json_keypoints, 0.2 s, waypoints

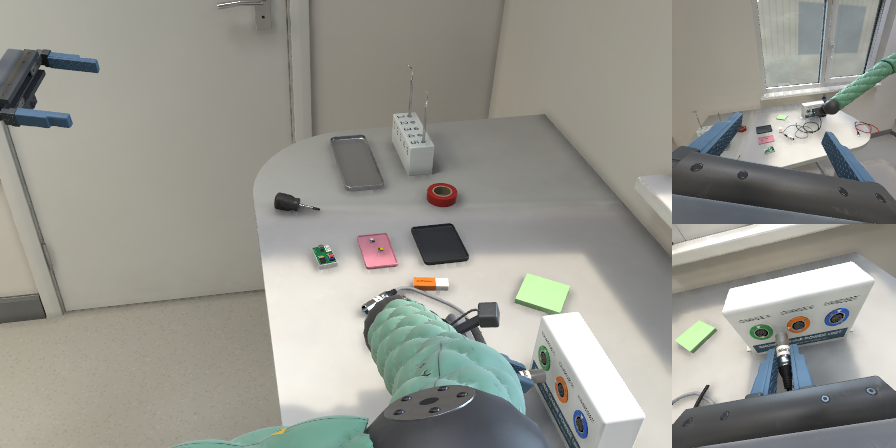R 769 -632 876, 53 -65 -54, -76 -65 4, 18. L 688 59 1165, 43 -90 -7, -88 -40 -27, 110. Camera 84 -756 1610, 69 42 -59, 52 -85 0
{"right": {"points": [704.5, -554.2, 941.2, 782.8, -619.7, 875.3, 754.2, -644.3, 876.7]}, "left": {"points": [636.3, 166.4, 1173.9, 631.3, 32.5, 1148.0, 745.3, 84.6, 1182.5]}}

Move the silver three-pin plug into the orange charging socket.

{"right": {"points": [708.5, -551.5, 939.6, 772.1, -629.5, 873.6, 757.3, -642.3, 877.4]}, "left": {"points": [635.9, 166.0, 1174.1, 630.8, 32.1, 1148.2, 744.8, 84.2, 1182.9]}}
